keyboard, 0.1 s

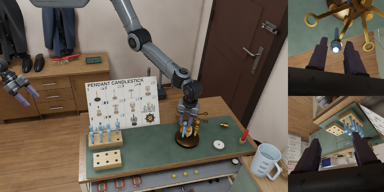R -545 717 853, 58 79 -20, 32 0 95, 60. L 219 800 790, -2 100 1, 95 2 -32, 34. Base. Camera 1016, 1 63 78, 100 -2 0

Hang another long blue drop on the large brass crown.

L> r2
